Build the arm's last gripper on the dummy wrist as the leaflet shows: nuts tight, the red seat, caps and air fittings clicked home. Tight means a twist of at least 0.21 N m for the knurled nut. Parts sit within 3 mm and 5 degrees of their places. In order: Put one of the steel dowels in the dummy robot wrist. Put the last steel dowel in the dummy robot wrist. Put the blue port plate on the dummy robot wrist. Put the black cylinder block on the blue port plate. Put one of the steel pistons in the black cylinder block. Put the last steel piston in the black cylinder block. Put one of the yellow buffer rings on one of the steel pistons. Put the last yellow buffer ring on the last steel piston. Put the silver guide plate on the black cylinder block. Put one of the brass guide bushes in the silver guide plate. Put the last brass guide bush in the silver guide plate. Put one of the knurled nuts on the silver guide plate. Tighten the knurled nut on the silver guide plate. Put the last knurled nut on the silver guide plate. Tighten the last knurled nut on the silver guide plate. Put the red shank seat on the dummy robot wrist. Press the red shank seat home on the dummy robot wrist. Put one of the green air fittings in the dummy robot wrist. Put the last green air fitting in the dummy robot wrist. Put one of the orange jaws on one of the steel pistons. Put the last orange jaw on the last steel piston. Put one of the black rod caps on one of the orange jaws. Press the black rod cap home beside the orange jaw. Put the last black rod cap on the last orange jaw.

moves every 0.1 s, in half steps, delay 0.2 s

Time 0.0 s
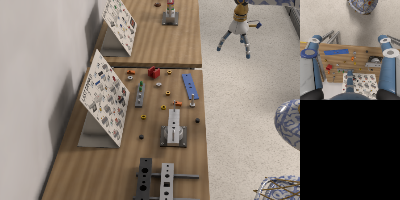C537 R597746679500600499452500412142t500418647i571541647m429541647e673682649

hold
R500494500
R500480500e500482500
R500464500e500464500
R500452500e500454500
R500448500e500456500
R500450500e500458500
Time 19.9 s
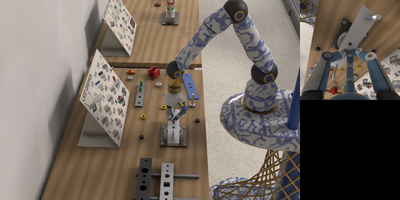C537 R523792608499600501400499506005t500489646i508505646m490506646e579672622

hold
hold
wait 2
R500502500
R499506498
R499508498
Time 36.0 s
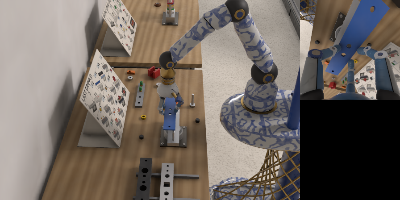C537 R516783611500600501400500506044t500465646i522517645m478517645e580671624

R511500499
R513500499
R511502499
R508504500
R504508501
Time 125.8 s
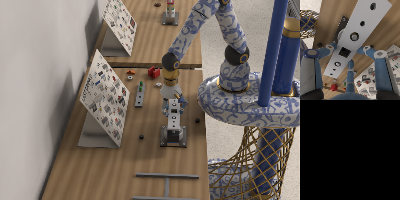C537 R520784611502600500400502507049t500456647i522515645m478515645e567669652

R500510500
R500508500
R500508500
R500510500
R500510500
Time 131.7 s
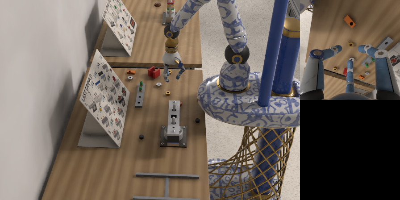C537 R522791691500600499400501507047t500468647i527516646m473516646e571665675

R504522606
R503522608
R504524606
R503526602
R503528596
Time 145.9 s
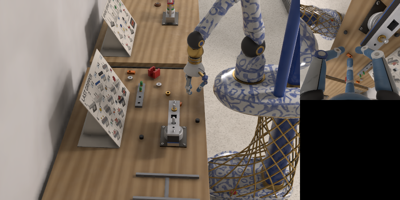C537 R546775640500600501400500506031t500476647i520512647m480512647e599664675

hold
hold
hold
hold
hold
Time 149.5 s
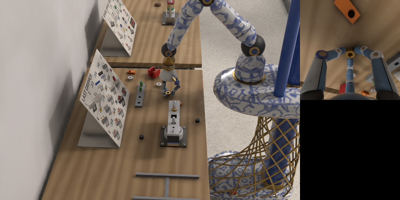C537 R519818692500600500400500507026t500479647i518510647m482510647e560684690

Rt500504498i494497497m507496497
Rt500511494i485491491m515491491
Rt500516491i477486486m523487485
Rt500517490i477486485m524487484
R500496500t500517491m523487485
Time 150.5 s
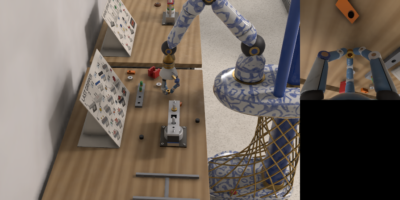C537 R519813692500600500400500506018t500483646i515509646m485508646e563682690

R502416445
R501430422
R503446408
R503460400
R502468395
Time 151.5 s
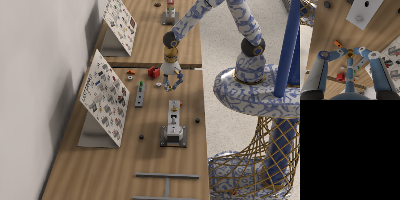C537 R521783654500600501400500506018t500483646i515509646m485509646e582671675

R504472394
R504472394
R504474394
R503478398
R502482402
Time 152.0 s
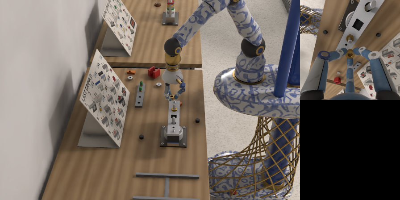C537 R522777628500600501400500507018t500483646i515509646m485509646e580673665

R503494416
R502508435
R501520463
R499526487
R500518498
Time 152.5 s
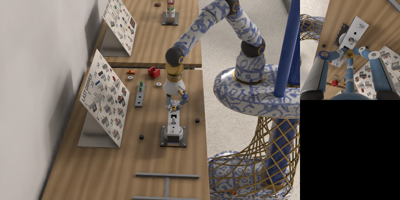C537 R523773603500600501400500507018t500483646i515509646m485509646e577680654

hold
hold
hold
hold
R500502500500500502500
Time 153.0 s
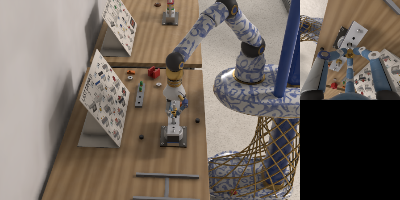C537 R523777599500600500400500506018t500483646i515509646m485509646e576681652

R502506500499500504500
R504508501
R504510501
R502510500
R500510502
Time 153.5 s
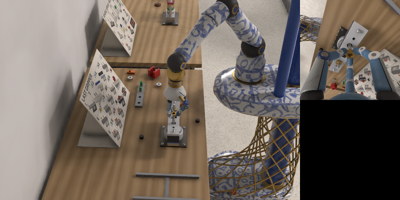C537 R523778599498600500400498506018t500483646i515509646m485509646e576681652

R500510502
R500512500
R500512500
R500510500
R500510500
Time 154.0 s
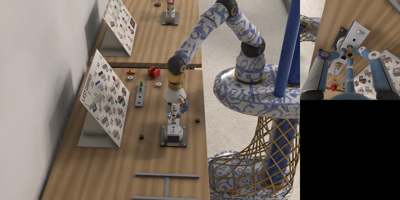C537 R523782599498600500400498506018t500483646i515509646m485509646e575682651

R502510500
R502510500
R500510500
R498510500
R500510500
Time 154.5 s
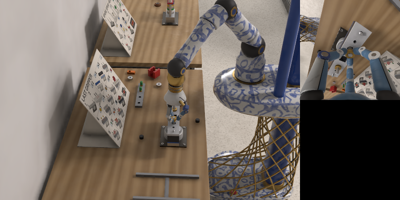C537 R523785600498600500400498506018t500483646i515509646m485509646e575683651

R500510500
R500510500
R500510502
R500510502
R500508500
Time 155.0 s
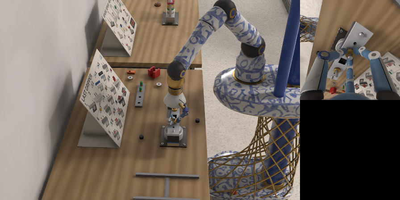C537 R523787599498600500400498506018t500483646i515509646m485509646e574684650

Rt500516492
Ri477488486
hold
hold
Rt500508497i488493494m512493494
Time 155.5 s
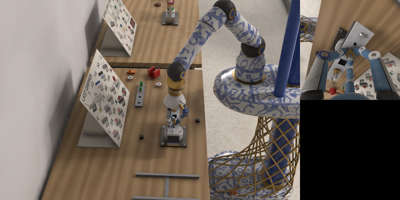C537 R523789600498600500400498506018t500483646i515509646m485509646e573684650

Rt500499500i500499500m501500500
Ri501500500m499500500
Rt500499500i501501500m499501500
Rt500498500i501501500m498501500
Rt500497500i502501500m498502500
Rt500496500i504502500m497502500
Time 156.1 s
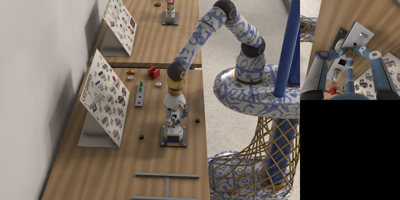C537 R523789599498600500400498506022t500481646i517510647m483509647e573684650

Rt500496500m496502500
Rt500496500i504502500m496502500
Ri503502500m497502500
hold
Rt500498501
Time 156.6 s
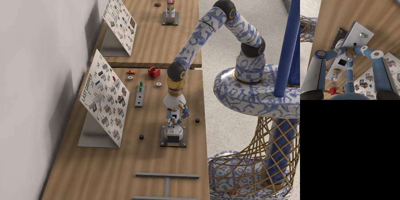C537 R523789599498600500400498506029t500478645i520511646m480511646e573684650

Rt500501500i495497499m505497499
Rt500507498i488493495m512493495
Rt500513495i481489491m518489491
Rt500497502i504502502m495503502
Ri507505503m493505503
R502490500t500488502i513508503m487508503
R502470500t500483501i513508501m487508501
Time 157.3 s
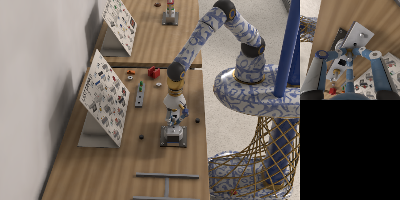C537 R523789599498600500400498506019t500481645i515508644m485508644e573684650

R498448508500496500500t500488500i508505500m492505500
R492432523500486500500t500496500
R482442547500478500500t500501500i501500500
R468470577500472500500t500502500
R459498597502468499500
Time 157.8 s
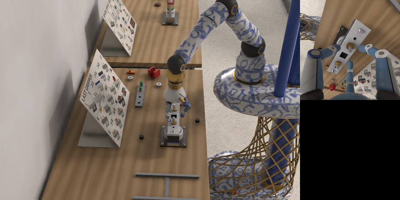C537 R522779602498600500400498502053t500464647i529517647m471517647e576680653

R457514603502466499500
R459522603502466499500
R457526603502468500500
R457528603502468500500
R460528601500466500500
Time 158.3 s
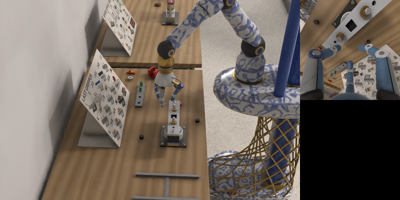C537 R513778626499600500404499473052t500466647i529517647m471517647e574677666

R460526601500466500500
R457526603502468500500
R457526603502468500500
R458528601502468500500
R458526601502466500500
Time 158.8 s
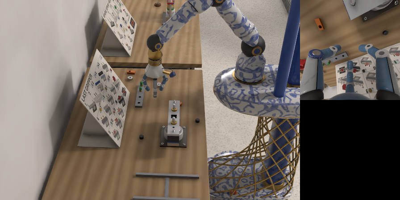C537 R501785653499600499416499445052t500466647i529517647m471517646e567679678

R460526601502466500500
R460528601500468500500
R458528601500468500500
R458526601502466500500
R459526603502466500500
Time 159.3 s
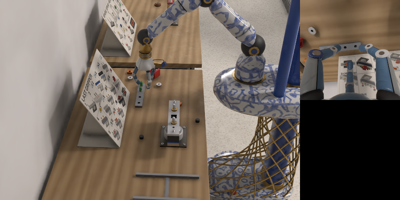C537 R490793680500600499437499422052t500466647i529517647m471517646e559686692

R460528601502468500500
R460528601502468500500
R458528599502468500500
R459528597500468500500
R463526588500470502500
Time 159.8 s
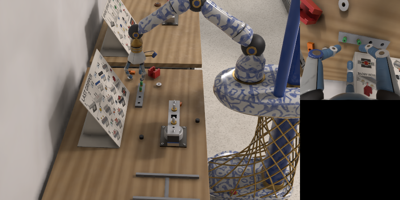C537 R479800707500600499464500407052t500466647i529517647m471517647e551699706

R469526575501474502500
R478526552501482502500
R487526528502490500500
R493520513502494500500
hold
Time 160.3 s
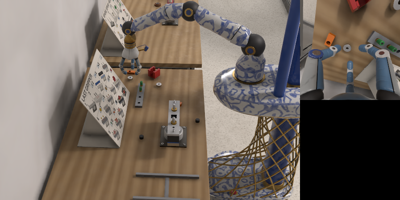C537 R470807729501600499488499401052t500466647i529517647m471517647e545716717

hold
hold
hold
hold
R499506498t500505500i495497500m504497500
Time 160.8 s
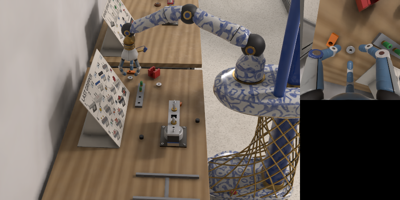C537 R469810730500600500491500400052t500466647i529517647m471517646e544719717

R495516497
R495524497t500505500i495497500m504497500
R497528497500500502500t500505500i495497500m504498500
R499524498t500505500i495497500m504498500
R500520500t500505500i495497500m504498500
R498514500t500505500i495497500m504498500
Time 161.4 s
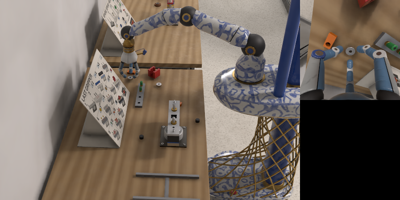C537 R468815730500600500491500400040t500472647i524513647m475514646e543722717

R498508500t500505500i495497500m504498500
R500504500t500505500i495497500m504498500
Rt500505500i499500500m504498500
Rt500499500m504497500
Rt500504498i492495497m505497498
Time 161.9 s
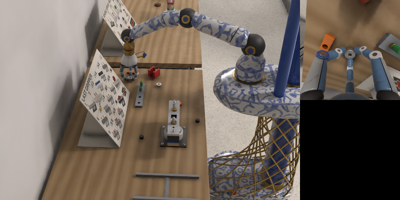C537 R468818729500600499491499400026t500480647i517510647m481511647e543724717

Rt500511494i483490491m513492492
Rt500515493i480488489m517490490
Ri482489490m516491491
hold
R500496500m516492492
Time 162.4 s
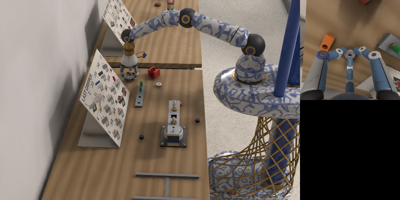C537 R468818729500600499491499400022t500481646i516509647m482510646e543724717

R500478498500498500500i483489490
R506460493500494500500
R518450471502482500500
R532450448500472500500
R542456432500466500500i482488489m517491491
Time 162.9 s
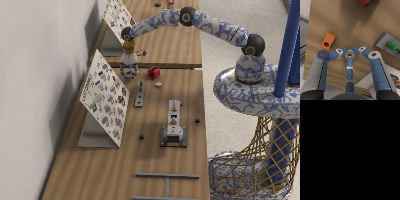C537 R468814729500600500492500400022t500481646i515509647m483510646e544721717

R547462427500464500500t500516492i480487487m520490489
R549468422499462498500t500518491i478486485m522489487
R549472420499462498500t500519490i477485484m523488486
R549474420499462498500
R549474420500462498500
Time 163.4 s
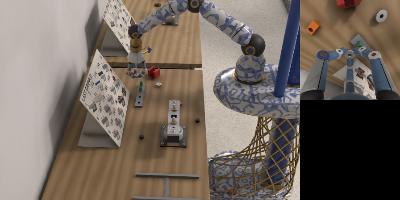C537 R479803712499600500523500403021t500481646i515509646m483510646e552701712

R549474420500462498500
R549474420499462498500
R549474420499462498500
R549474420499462498500
R548474417499462498500
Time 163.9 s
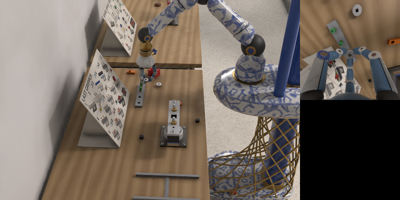C537 R492796690499600500555501417021t500482646i515509646m483510646e559688706

R547474419498462500500
R549474422500462500500
R549474422500462498500
R549474420500462498500
R547474419499462498500
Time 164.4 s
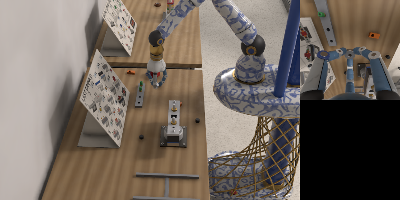C537 R505790669499600500581501441021t500482646i515509646m483510646e566680699

R549474422499464498500
R548474424498464500500
R543476428500466500500
R537480437500470498500
R526486453499478498500
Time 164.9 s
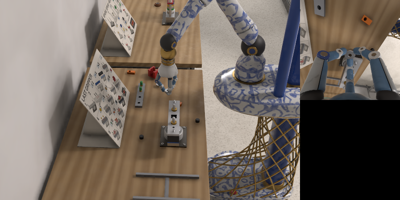C537 R519783648500600500596500472021t500482646i515509646m483510646e572676692

R518490470498486500500
R510494486
R503498495500498500500
hold
hold
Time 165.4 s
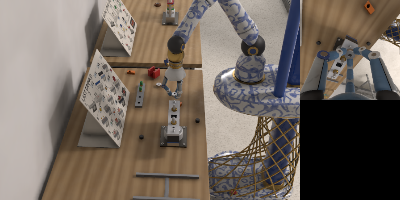C537 R525779637500600500599500490021t500482646i515509646m483510646e573674688

hold
R500502502
R500506502500500498500
R500508500
R500510500502500499500
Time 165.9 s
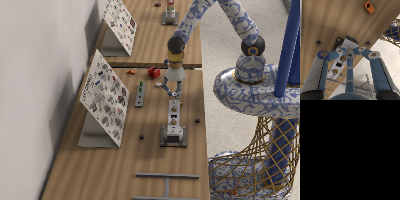C537 R525780637500600500599500490021t500482646i515509646m483510646e573675688

R500510502
R500510502t500518491i478484485
R500510500
R500510500
R500510500
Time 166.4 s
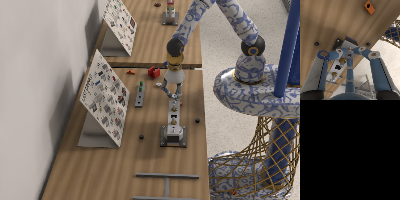C537 R525782637501600501599499490021t500482646i516508646m483510646e571676688

R502508500
R502508500
R500510500
R498510500
R500510500
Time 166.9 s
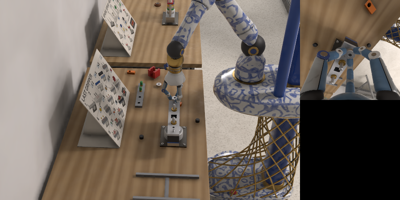C537 R525785637501600501599499490021t500482646i516508646m483510646e569677687

R500508500
hold
R500502502500500498500
hold
hold
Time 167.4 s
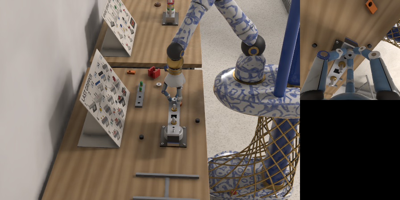C537 R525787637501600501599499490021t500482646i516508646m484510646e568678687

R500502500500542500500t500517492i478486486m520488488
R500502500500586500500t500516492i479487487m518489489
R500502500500604502500t500515493i480488488m517489490
R500502500500606502500
R500502500498606500500i481488489m516490491
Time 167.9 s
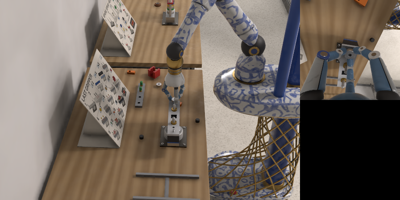C537 R525787637502600500588499452021t500482646i516508646m484510646e569677685

R500502502498606500500t500514494
R500502500500606500500i482489489
R500502500500606500500m515490491
R498502500500606500500
R500502500500608500500m515490492
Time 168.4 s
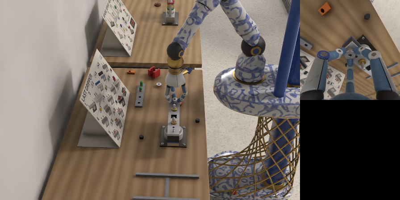C537 R525787637501600499511499401021t500481646i516508647m483510646e574674679

R500502500500608502500
R500500500500606502500
R500500502500606500500
R500502502500606500500
R500502500500604500500
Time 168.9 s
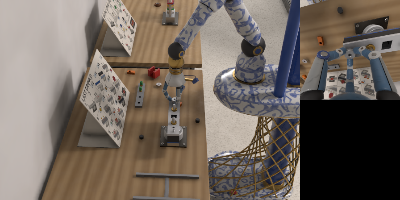C537 R525787636499600499423499436021t500481646i516508646m483510646e578673673

R500500500500604500500
R500500500500606500500
R500500500500606500500
R500500500500604500500
R500500500500604500500
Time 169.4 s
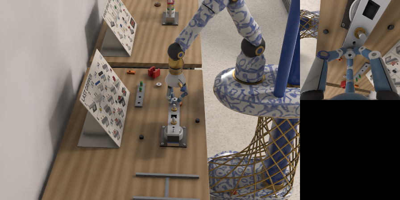C537 R525787636500600500402500518021t500481646i516508646m483510646e580673668

R500500500500604502500
R502500500500604500500
R502500500500604500500
R500500500500604500500
R502500500500604500500
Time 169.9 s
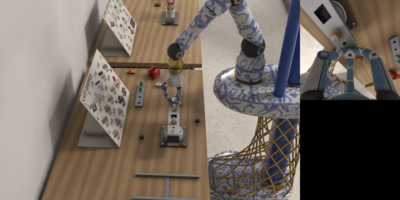C537 R525787637500600500468500595021t500481646i516508646m483510646e583673663

R502500499498598500500
R502500499500562500500
R502500499500522500500
hold
Ri481490490m514489492
